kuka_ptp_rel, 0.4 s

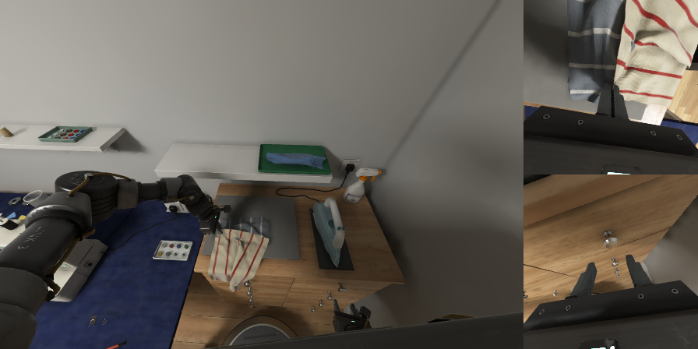R joints -12 38 -82 93 74 -37 -136, 221 -342 781, 66 -25 -70, -30 -95 5, 54. L joints 74 22 -113 80 -49 -1 -131, 516 146 910, -3 -22 -98, -99 15 0, 2. Torso joints 937. Base. Head -5 45. Camera 131 -8 1635, 70 -6 -71, -9 -100 0

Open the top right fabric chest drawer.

R: PTP_REL {A1 1.90, A2 1.68, A3 2.04, A4 -3.36, A5 -5.29, A6 3.16, A7 4.62}
L: PTP_REL {A1 0.02, A2 0.00, A3 0.01, A4 0.08, A5 -0.03, A6 -0.05, A7 0.06}
L: GRIP(3.0)
